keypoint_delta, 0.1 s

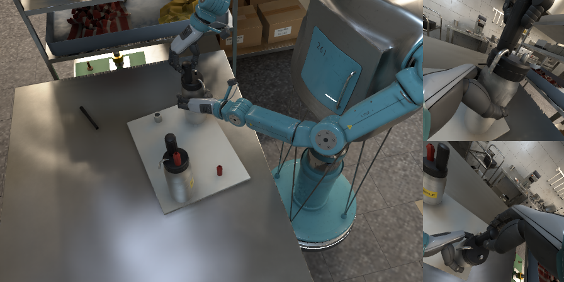R -105 795 864, 1 100 0, -95 1 -32, 20, tips 15 28 125, 24 62 126, 6 63 125. L -93 947 888, -26 43 86, 96 0 29, 71, tips 16 -8 125, 21 -99 126, 4 -89 126. Base. Camera 1888, -3 81 59, 100 3 0

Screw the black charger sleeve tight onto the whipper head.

R502501499485500486511500518t505530489i497484494m499487494 L500503499485500495514501503t500470496i500509502m499514498 B500500500
